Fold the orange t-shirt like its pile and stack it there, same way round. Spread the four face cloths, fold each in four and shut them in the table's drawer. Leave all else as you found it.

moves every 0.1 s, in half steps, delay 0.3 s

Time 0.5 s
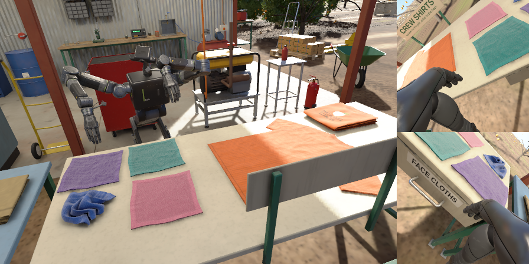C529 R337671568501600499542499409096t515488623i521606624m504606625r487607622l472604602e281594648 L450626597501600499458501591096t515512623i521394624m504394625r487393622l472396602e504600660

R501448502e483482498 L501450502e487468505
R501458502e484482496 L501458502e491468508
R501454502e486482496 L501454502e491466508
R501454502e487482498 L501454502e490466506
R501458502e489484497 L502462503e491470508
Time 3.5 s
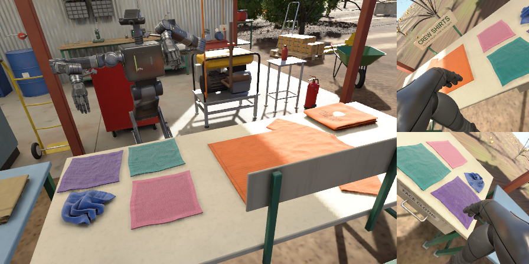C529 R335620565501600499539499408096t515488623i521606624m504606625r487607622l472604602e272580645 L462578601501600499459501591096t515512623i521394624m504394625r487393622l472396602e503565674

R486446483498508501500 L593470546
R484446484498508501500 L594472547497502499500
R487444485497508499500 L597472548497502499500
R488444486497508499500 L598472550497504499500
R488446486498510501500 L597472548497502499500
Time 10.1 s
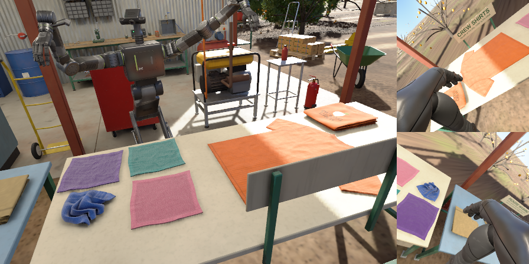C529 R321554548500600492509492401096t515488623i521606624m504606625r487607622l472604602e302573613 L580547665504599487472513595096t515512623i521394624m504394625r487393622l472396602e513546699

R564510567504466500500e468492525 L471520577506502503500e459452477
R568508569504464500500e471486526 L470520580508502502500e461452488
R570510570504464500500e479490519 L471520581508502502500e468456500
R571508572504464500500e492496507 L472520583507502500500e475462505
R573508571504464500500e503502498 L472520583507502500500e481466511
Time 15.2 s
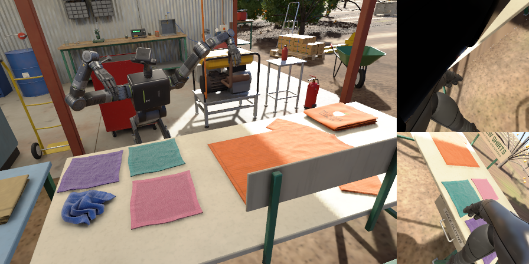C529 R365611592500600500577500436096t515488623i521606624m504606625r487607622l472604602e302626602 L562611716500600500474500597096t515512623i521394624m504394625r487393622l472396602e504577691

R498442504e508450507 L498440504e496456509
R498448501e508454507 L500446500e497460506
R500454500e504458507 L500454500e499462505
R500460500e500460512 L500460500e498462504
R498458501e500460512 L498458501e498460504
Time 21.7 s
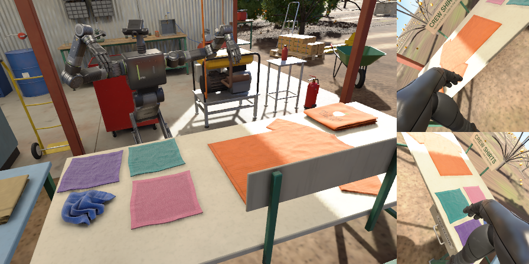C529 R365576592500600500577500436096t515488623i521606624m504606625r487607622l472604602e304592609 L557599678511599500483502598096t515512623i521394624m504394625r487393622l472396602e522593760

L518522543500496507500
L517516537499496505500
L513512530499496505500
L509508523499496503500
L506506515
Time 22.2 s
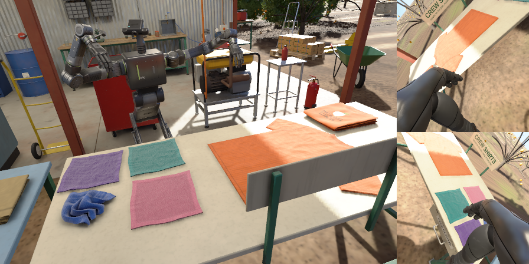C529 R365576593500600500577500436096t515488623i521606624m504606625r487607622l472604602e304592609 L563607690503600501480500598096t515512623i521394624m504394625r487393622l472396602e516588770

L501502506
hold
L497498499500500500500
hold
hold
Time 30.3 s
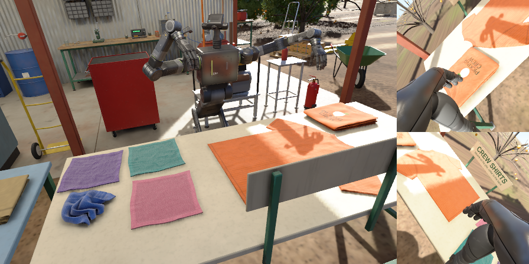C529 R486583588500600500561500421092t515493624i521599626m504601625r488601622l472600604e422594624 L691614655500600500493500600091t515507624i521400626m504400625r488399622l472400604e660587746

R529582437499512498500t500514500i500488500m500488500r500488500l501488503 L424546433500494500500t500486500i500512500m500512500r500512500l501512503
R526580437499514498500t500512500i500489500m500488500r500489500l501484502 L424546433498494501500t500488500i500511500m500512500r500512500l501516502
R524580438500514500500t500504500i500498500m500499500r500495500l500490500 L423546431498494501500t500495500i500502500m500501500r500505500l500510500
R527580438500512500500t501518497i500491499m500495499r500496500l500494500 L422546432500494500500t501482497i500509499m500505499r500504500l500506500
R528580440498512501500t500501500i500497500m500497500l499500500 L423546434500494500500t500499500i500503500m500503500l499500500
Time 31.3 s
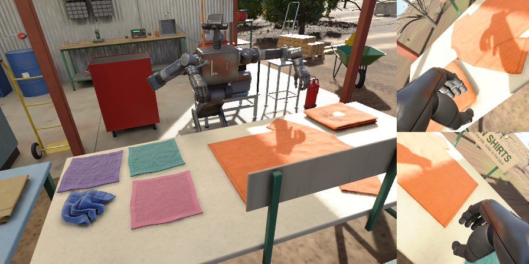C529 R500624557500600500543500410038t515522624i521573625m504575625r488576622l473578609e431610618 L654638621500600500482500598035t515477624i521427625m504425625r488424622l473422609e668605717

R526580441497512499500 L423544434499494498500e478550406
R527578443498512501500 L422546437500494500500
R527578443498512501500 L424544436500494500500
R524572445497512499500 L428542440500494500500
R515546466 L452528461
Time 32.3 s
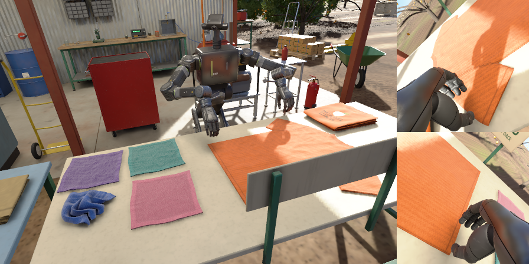C529 R512657533500600500527500404041t515518624i521575625m504575625r488576622l473578609e449622611 L623657593500600501474499597041t515481624i521425625m504425625r488424622l473422609e659624683

hold
L501498502
hold
hold
hold
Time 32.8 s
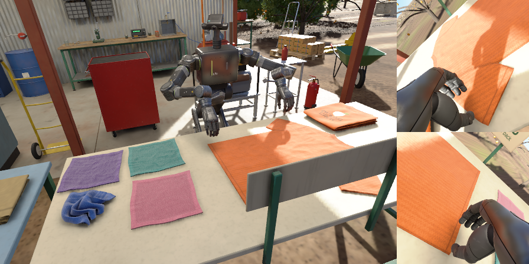C529 R511657533500600500527500404041t515518624i521575625m504575625r488576622l473578609e449622611 L623657593500600500474500597041t515481624i521425625m504425625r488424622l473422609e659624683

R498524497 L497524499
R498552492 L495552499
R498570489 L494570497
R498564489 L494564494
R499548494 L496548498
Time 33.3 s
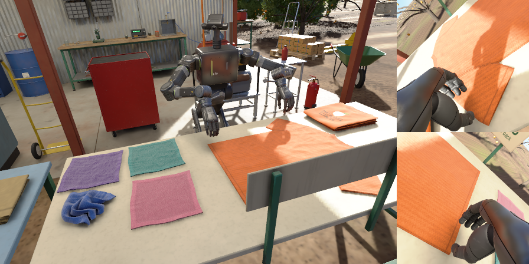C529 R511658533500600500526500404041t515518624i521575625m504575625r488576622l473578609e449623611 L624658593500600500474500597041t515481624i521425625m504425625r488424622l473422609e659625683

R497532499 L497532502
R499520503 L499520503
R499518503 L498516501
L498510501
hold
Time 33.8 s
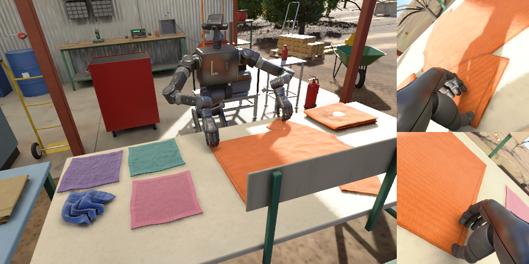C529 R511673530500600500527500404041t515518624i521575625m504575625r488576622l473578609e451629612 L622673592500600501474499597041t515481624i521425625m504425625r488424622l473422609e656631684

hold
hold
R499498503
hold
hold
hold
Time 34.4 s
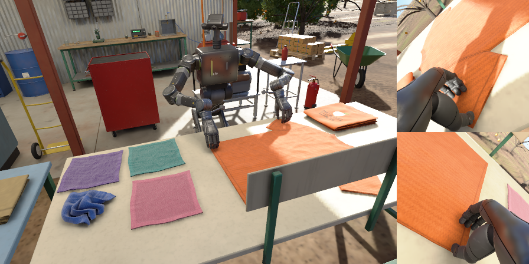C529 R511675530500600500527500404041t515518624i521575625m504575625r488576622l473578609e452630613 L622675592500600500474500597041t515481624i521425625m504425625r488424622l473422609e656632684

hold
R498502501 L499502503
R498508501 L499508503
R501508502
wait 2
Rm500501500 Lm500500501
hold
R499504503 L501506502t501501501
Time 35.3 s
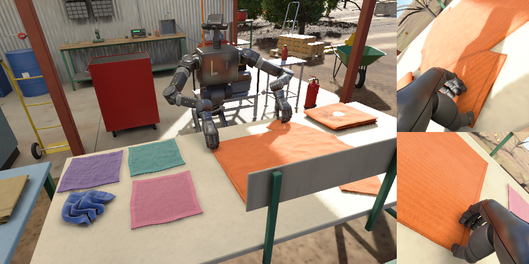C529 R511676530500600500526500404041t515518624i521574625m504575625r488576622l473578609e452630613 L622676592500600500474500597041t515481624i521425625m504425625r488424622l473422609e656632685

R499508503t501500500i500501501 L501510502i500499501
R499510503m500501501 Li500499501
L499512503t501501500
L499512503
Ri501502500
hold
Lt501501500
R500510500t500504500i500496500m500497500r500496500l500496500 Lt500496500i500505500m500504500r500504500l500504500
Rt500505500i500495500m500495500r500495500l500495500 L500512500t500495500i500506500m500505500r500505500l500505500
R501510497r500495500l500495500 L502512499i500507500m500505500r500505500l500505500
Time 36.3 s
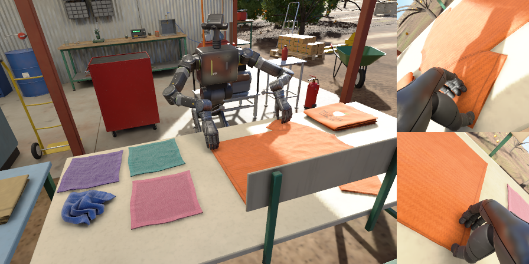C529 R511676530500600499526499404041t515518624i521575625m504575625r488576622l473578609e452630613 L622676592500600499474501597041t515481625i521425626m504425625r488424622l473422609e656632684

R501510497t500504500i500495500m500495500r500495500l500495500 L501510497t500495500i500507500m500505500r500505500l500505500
R500510496t500504500i500495500m500496500r500495500l500495500 L501510497500500500500t500495500i500507500m500505500r500505500l500505500
R501510497i500495500m500496500r500495500l500495500 L501510497t500495500i500507500m500505500r500505500l500505500
R501510497500500500500t500504500i500495500m500496500r500495500l500495500 L502510499t501495500i500508499m500505500r500505500l500505500
R501508497t500504500i500495500m500496500r500495500l500495500 L502510499t501495500i500508499m500505500r500505500l500505500
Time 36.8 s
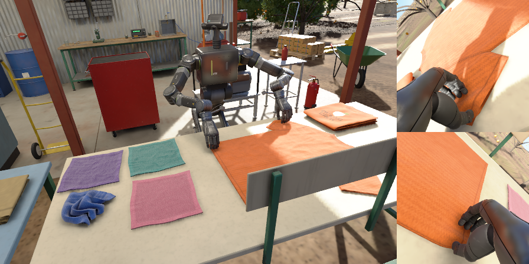C529 R511676529501600499527499404030t515523624i521568625m504568625r488569622l473570609e453630612 L623676591500600499474501597029t514477625i521433626m504432625r488432622l473430609e656633684

R498508497t500505500i500495500m500496500r500495500l500495500 L501510497t501494500i500507499m500505500r500505500l500505500
R500508496t500505500i500495500m500496500r500495500l500495500 L501510495t500494500i500506500m500505500r500505500l500505500
R500508496t500505500i500495500m500496501r500495500l500495500 L501510495t500494500i500505500m500505500r500505500l500505500
R501508497t500505500i500495500m500496501r500495500l500495500 L501510497t500494500i500506500m500505500r500505500l500505500e501496497
R501508497t500505500i500495500m500496500r500494500l500495500 L501510497499500498500t501494500i500506500m500505500r500505500l500505500
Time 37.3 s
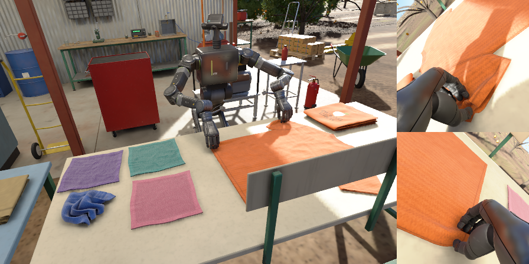C529 R512676528501600499527499404018t515528624i521561625m504562625r488561622l472562609e454630612 L623676590500600499474501597015t515471625i521442626m504440625r488439622l472438609e655633683

R500508496t500505500i500495500m500495500r500494500l500495500 L501510497t501493499i500506499m500505500r500505500l500505500
R500508496500500500500t500506500i500494500m500495500r500494500l500495500 L501510497t501493499i500507498m500505500r500505500l500505500
R500508496t500506500i500494500m500495500r500494500l500495500 L502508496t501493500m500505500r500506500l500505500
Rt500507499i500494499m500495500r500494500l500495500 L502508496t501499500i500504499m500505500r500506500l500505500
R499508498t500508499i500494498m500495500 Lm500505500
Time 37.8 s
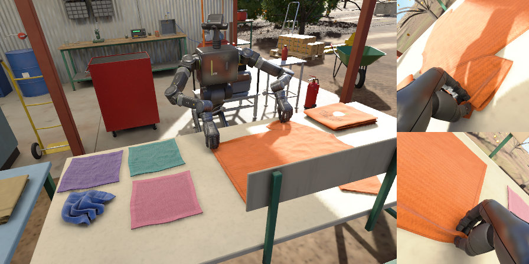C529 R512676527501600499527499404007t515533625i521555626m504555625r488552622l472554609e455630611 L623676589501600498474502597001t514464625i521449626m504447625r488447622l472446609e655632682

Rt500503499m500494500 L500510500t502483495i499508497m500504498
Rt501506498i500497499m500498499l501499500 Lt504467486i498516493m501507495l501501500
Rt503524491i499488495m500494496 Lt507454474i497523488m501511493
Rt505539481i497480491m501491494 Lt507454473i497525487
Rt507547473i496475487m501488493
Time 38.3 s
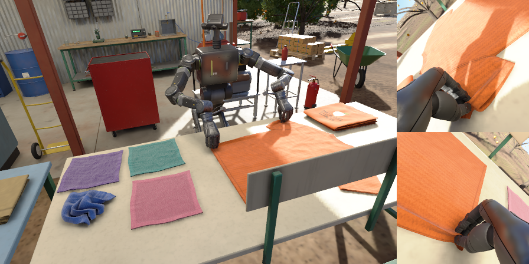C529 R512676526501600498527498404001t514534625i521551626m504550626r488547622l472549609e456630611 L624676588501600498474502597000t514463625i521451625m504451625r488453622l472450609e655632682

hold
Li497526486m501512493
hold
Lm501513493
R499504503 L499504503
R498498504 L499498503
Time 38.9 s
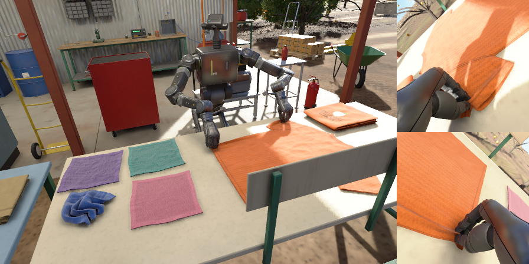C529 R512676526501600499527498404000t515537625i522551626m505552625r488546622l473549609e456630611 L624676588501600498474502597000t514461625i521450625m505451625r488453622l473451609e655632682

R499492505t506546473i496474486m500486493 L499492505
R497486506 L500486507
R497480506 L498482508t507456473
R495480507t507547473i496473486 L497480506
R496484514 L496484514
R495490524m504486493 L494488522
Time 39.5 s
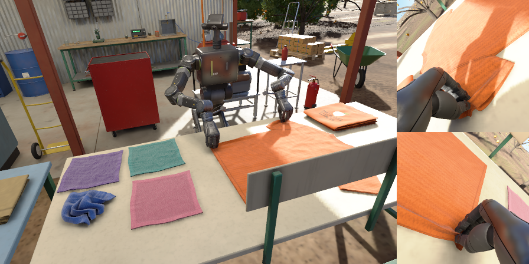C529 R512674527501600499527499404000t514537625i521551626m501551626r488546622l473549609e454629611 L624674589501600499474501597000t514461625i521450625m504451625r488453622l473451609e656631683

R492492530t507548472 L492492530
R490492531 L492492530
R492492530t507548472m503485492 L492492530
R492494530e475496510 L492492530
R494494522 L494496522
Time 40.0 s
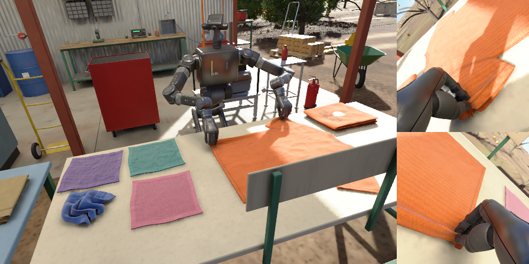C529 R511672530501600499527499404000t515537625i522551626m503551626r488546622l473549609e451629613 L622672592501600499474502597000t514461625i521450625m504451625r488453622l473451609e657630685

L497498511
hold
hold
hold
hold
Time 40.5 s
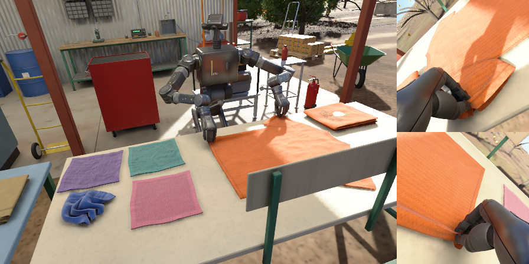C529 R510670536501600499526499404000t514537625i522551626m502551626r488546622l473549609e446629615 L621671598501600498474502597000t514461625i521450625m504451625r488453622l473451609e659630688

hold
R495498519 L495498519
R490498536 L490498536
R486498547 L489498548
R487498549 L487496549
R488498546 L489498548
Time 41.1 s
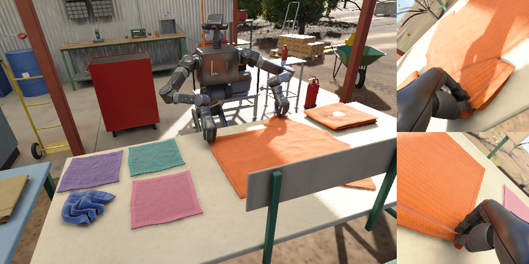C529 R509671538501600499527499404000t514537625i522551626m502551626r488546622l473549609e443629616 L621671599501600499474501597000t514460624i521450625m504451625r488453622l473451609e659629690

R488500546 L488498546
R488498546 L488500546
R488498546 L488498546
R488498546 L488498546
R488500546 L488498546
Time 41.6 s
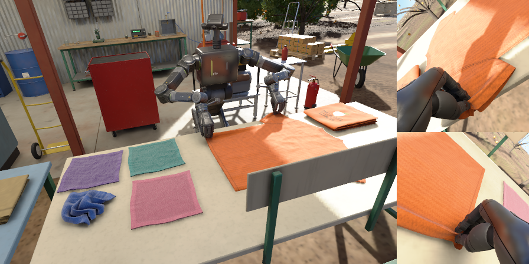C529 R506670548501600499527498404000t514537625i522551626m502551626r488546622l473549609e437630620 L618671610501600498474502597000t514460624i521450626m504451625r488453622l473451609e661628696

R488498546 L488498546e510484525
R488498546 L488498546
R488498546 L488498546
R488498544e474488519 L487500545
R494498529e483486510 L492498530
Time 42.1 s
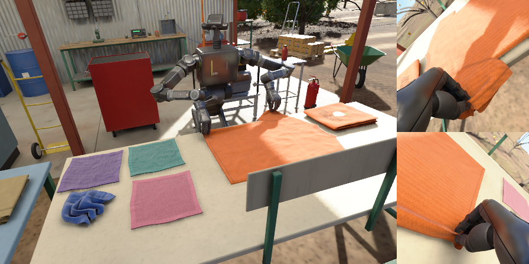C529 R503670560501600499527498404000t514537625i522551626m502551626r488546622l473549609e428629627 L614671622501600498474502597000t514460624i521450626m504451625r488453622l473451609e664625704

R498498513e493494504
hold
hold
hold
Ri496472485
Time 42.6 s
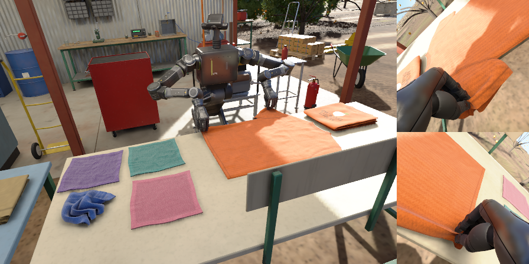C529 R501670567501600499526498404000t514537625i522551626m502551626r488546622l473549609e424627630 L612670629501600498474502597000t514460624i521450626m504451625r488453622l473451609e665623707

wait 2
R499494498 L504484491
R500492496 L505470481
R501490495501500502500 L507460473501500502500
R502490496 L507462473
R501488497 L507460473
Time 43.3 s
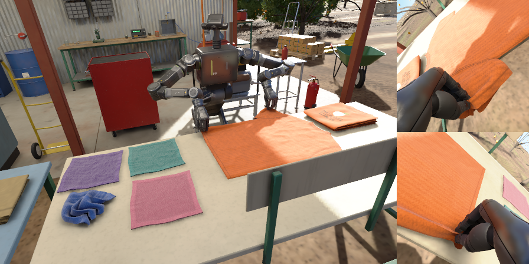C529 R501670567501600499527499404000t514537625i521551626m502551626r488546622l473549609e425627629 L613670629501600499474501597000t514460624i521450626m504451625r488453622l473451609e665623707

R500490496503500501500 L507460473502500499500
R500490493 L510460464504498500500
R503490489504500500500 L510462457
R503490489505500501500 L511462452504500502500
R503490489505500501500 L513464451505500501500
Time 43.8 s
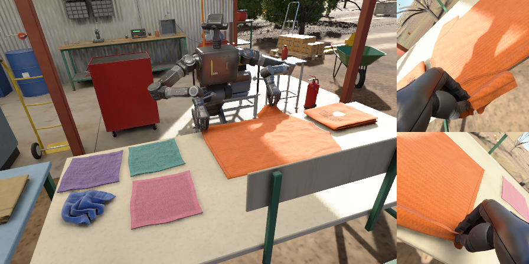C529 R501668566500600500527500404000t514537625i521551626m502551626r488546622l473549609e426627628 L615659621500600500474500597000t514460624i521450626m504451625r488453622l473451609e664622699

R504490491504500502500 L511464452
R503490489504500500500 L511464452504500500500
R503494489505500501500 L513470451504500500500
R503494489505500501500 L515478450505500501500
R503496489505500501500 L514482448505500501500e488490459
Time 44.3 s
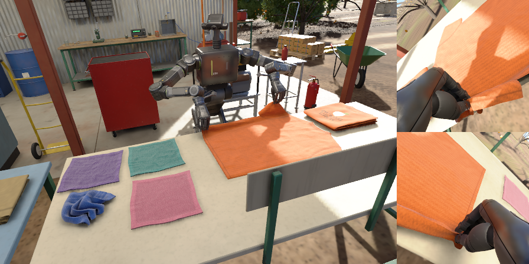C529 R502666563499600504527504404000t514537625i521551626m502551626r488546622l473549609e429626625 L618651609499600504474496596000t514460624i521450626m504451625r488453622l473451609e661622688

R503496489505500501500 L513484451504500502500
R503496489505500501500 L513484451504500502500
R503494489505500501500 L513484451505500501500
R503496489505500501500 L512482449505500501500
R503496489505500501500 L511484452504500500500
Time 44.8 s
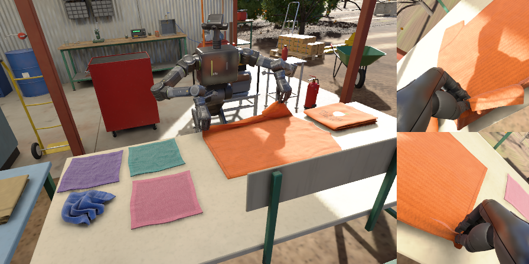C529 R503665560498600509527509404000t514536625i521551626m502551626r488546622l473549609e432626622 L621646597498600509474491596000t514460624i521450626m504451625r488453622l473451609e659620679

L508490470
L503494489
hold
hold
hold
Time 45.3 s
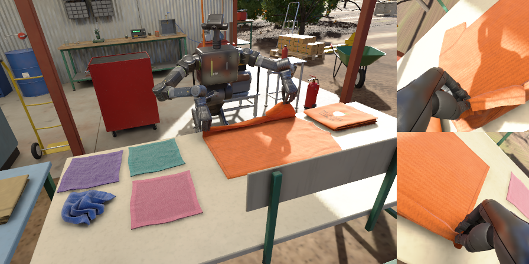C529 R504665557497599514526514405000t514536625i521551626m502551626r488546622l473549609e435626620 L624643586497599514474486596000t514460624i521450626m504451625r488453622l473451609e654618669

hold
R499500503 B501500500
R499498505 L500498507 B502500500
R498498508 L499498510 B504500500
R497498511 L498498513501500502500 B505500500
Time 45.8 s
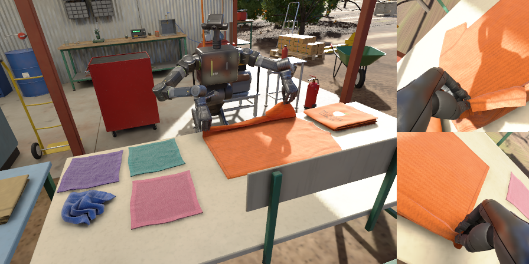C529 R504665557497599513526514405000t514536625i521551626m502551626r488546622l473549609e435626620 L624643586497599513474487596000t514460624i521450626m504451625r488453622l473451609e654618669

R496498514 L496498514 B506500500
R494498517 L494498517 B508500500
R494496522 L494496522 B509500500
R495498524 L494498522 B510500500
R493498525 L493498525 B511500500
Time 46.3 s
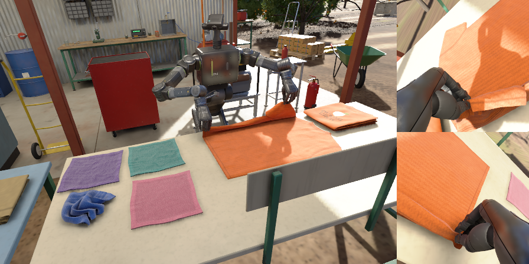C529 R504665557497599513527514405000t514536625i521551626m502551626r488546622l473549609e434626619 L624643586496599513474486596000t514460624i521450626m504451625r488453622l473451609e655618669

R491498528 L493498527 B513500500
R491498528 L492498530 B514500500
R492498530 L493498532 B514500501
R491498533 L491498533 B515500501
R491496537 L490496536 B516501500
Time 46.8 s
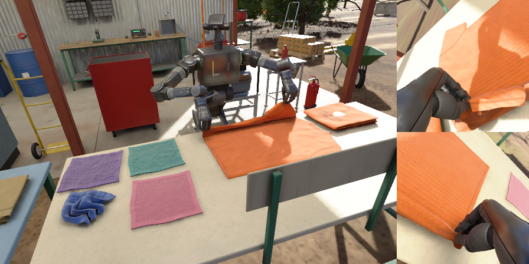C529 R503665557497599513526513405000t514536625i521551626m502551626r488546622l473549609e432626616 L624643586496599513474486596000t514460624i521450626m504451625r488453622l473451609e658619666

R490498536 L490498536 B516501500
R490498536 L492498535 B516500500
R490498538 L490498538 B517500500
R489498537e481488515 L490496538 B518500500
R490500536e481486515 L490498538 B518500500
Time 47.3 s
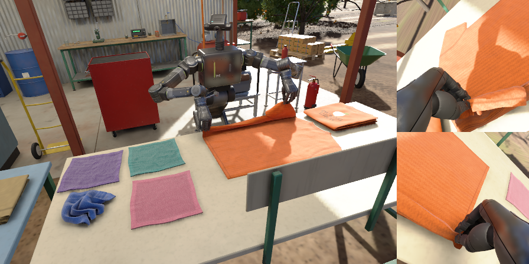C529 R504665557497599513527514405000t514536625i521551626m502551626r488546622l473549609e429625611 L624643586496599513474486596000t514460624i521450626m504451625r488453622l473451609e664619663

R491498537 L491498537 B517500500
R490498538 L489500537 B517500500
R490496538 L490498538 B517500500
R489496537 L491498537 B517500500
R490498536503500501500 L491498533 B516500500
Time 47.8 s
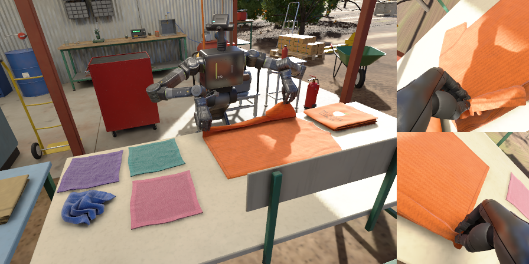C529 R504665557497599513527514405000t514536625i521551626m502551626r488546622l473549609e426622607 L624643586496599513474486596000t514460624i521450626m504451625r488453622l473451609e668619660

R491498533 L491498533 B515500501
R493498532 L491496533 B515500501
R492498530 L492498530 B514500500
R494498529 L494498529 B513500500
R493498527 L493500527 B512500500
